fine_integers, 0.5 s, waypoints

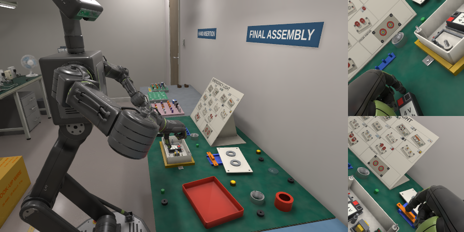R 394 -103 126, 22 21 -95, 89 35 29, 44, tips 15 6 124, 15 87 125, 6 44 74, -10 40 66, -21 39 59. L 341 213 21, -1 0 -100, -99 17 1, 50, tips 15 -2 124, 16 -91 125, 6 -44 74, -10 -40 66, -22 -39 60. Base. Camera 234 -902 564, 17 91 -37, 98 -19 -1
39446,-10295,12610,16936,25173,4594,4431,1471,597,12443,1533,8672,12544,649,4383,7383,-977,3996,6615,-2144,3851,5899,34147,21252,2126,20242,-23950,-105,5045,1535,-210,12420,1554,-9123,12524,613,-4388,7445,-1006,-3983,6593,-2161,-3932,5979,0,0,0

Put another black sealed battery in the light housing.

39441,-10288,12612,16936,25172,4596,4461,1476,511,12444,1536,8690,12544,651,4383,7342,-979,3997,6624,-2107,3864,5840,34250,21173,2131,20245,-23952,-101,4123,1535,-810,12420,1554,-8523,12524,611,-4391,7439,-1011,-3974,6589,-2138,-3935,5984,-18,-1,0
